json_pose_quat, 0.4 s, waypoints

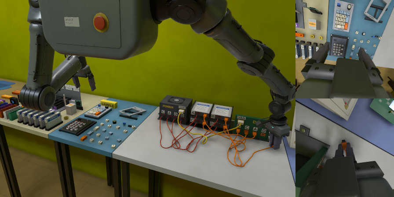R 473 -609 15, 9 -11 -99, -79 -62 0, 13. L 305 350 224, 26 0 -97, 0 -100 0, 94. Base. Camera -579 -399 593, 85 37 -36, 40 -92 1
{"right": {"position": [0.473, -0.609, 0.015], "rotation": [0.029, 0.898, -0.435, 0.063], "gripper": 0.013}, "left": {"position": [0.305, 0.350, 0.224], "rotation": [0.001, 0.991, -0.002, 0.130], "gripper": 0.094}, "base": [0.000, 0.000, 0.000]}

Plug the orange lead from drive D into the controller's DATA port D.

{"right": {"position": [0.475, -0.601, 0.055], "rotation": [0.025, 0.934, -0.351, 0.067], "gripper": 0.000}, "left": {"position": [0.305, 0.350, 0.223]}}
